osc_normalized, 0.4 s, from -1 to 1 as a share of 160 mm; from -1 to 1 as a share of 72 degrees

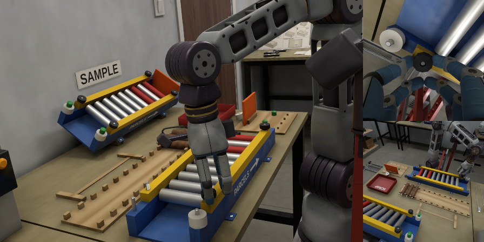R 473 314 88, -8 -4 -100, 54 -84 -1, 24, tips 18 -21 147, 18 19 146, -18 8 143, -18 -7 142. Camera 205 887 434, 48 -83 -30, -88 -47 -10

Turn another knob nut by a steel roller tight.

[-0.016, 0.064, -0.001, 0.001, -0.001, -0.519, 0.86, 0.000, 0.000, 0.000, 0.000, 0.000, 0.000, 0.000, 0.000, 0.000, 0.000, 0.000, 0.000]
